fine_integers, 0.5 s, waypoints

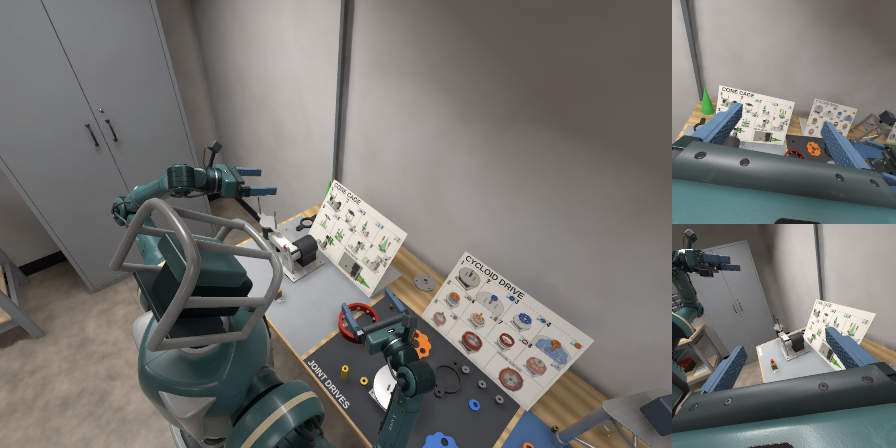R 377 -121 398, 32 95 -7, 95 -32 -2, 110. L 353 277 548, 93 -24 -29, -21 -97 13, 110. Base. Camera -25 -404 1088, 52 53 -67, 74 -67 5
37742,-12096,39837,-15083,-10664,-13885,11000,35265,27671,54773,23526,-1365,17146,11000,0,0,0

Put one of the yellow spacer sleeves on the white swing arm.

37741,-12096,39841,-15083,-10664,-13886,11000,36061,25220,51393,23283,-3564,16222,9300,-20,-3,0
